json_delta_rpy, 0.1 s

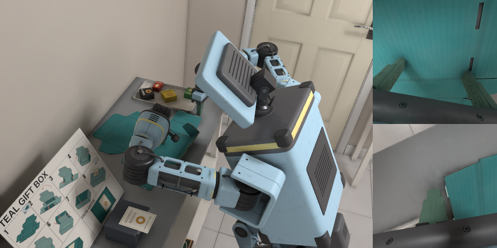R 456 -267 884, 0 10 -99, 2 99 10, 0. L 522 39 876, 21 -6 -98, 30 96 0, 100. Base. Camera -80 1048 1975, 32 -70 -63, -89 -45 5

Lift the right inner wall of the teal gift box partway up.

{"right": {"position": {"x": -0.1, "y": 4.6, "z": 0.0}, "rotation": {"roll": -0.2, "pitch": -0.2, "yaw": 0.0}}}
